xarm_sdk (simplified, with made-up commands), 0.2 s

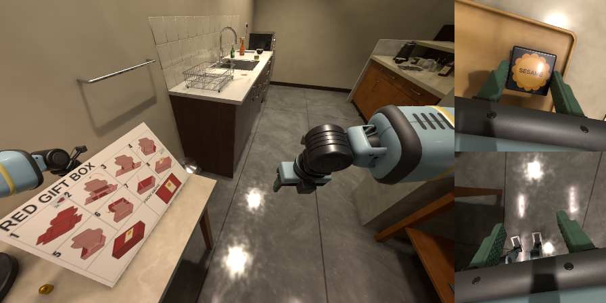R 442 -188 177, 24 0 -97, 0 -100 0, 70. L 585 555 28, 34 -7 -94, -19 -98 0, 55. Base. Head 0 42. Camera 173 0 569, 74 0 -67, 0 -100 0
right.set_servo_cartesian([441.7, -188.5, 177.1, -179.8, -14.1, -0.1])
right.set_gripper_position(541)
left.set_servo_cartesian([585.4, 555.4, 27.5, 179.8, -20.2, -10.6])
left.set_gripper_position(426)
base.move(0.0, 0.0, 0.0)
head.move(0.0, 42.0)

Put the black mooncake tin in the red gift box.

left.set_servo_cartesian([585.9, 554.9, 56.0, 179.8, -20.1, -10.7])
left.set_gripper_position(372)
base.move(0.0, -0.1, 0.0)
